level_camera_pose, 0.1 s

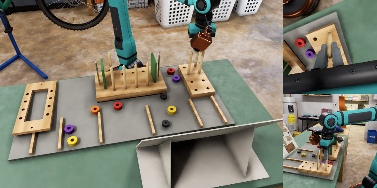R 257 612 925, 0 100 0, 100 0 4, 11. Camera 749, -1 70 72, 100 1 0
R564653481500600500600500504011

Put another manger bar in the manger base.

R564650481500600500600500504000
